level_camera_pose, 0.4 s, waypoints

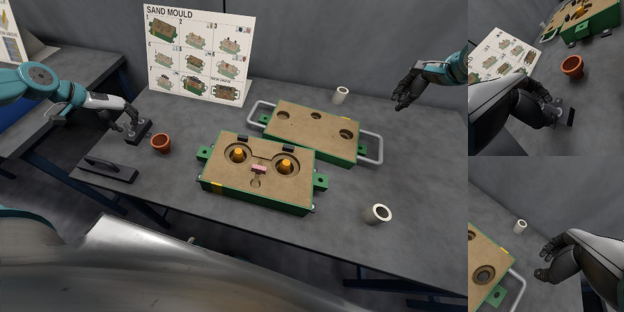R 468 354 417, -1 100 1, 41 0 91, 27, tips 15 26 125, 24 68 126, 6 68 125. L -353 453 415, 0 100 0, -83 0 -56, 26, tips 15 -26 124, 23 -67 125, 6 -67 125. Base. Camera 526, 0 84 55, 100 0 0
R617588354499600501541500591027t500500500i500500500m500500500 L412613354500600500417500444026t500500500i500500500m500500500 B500500500

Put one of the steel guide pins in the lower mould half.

L412615354500600500417500444023t500497500i500503500m500502500
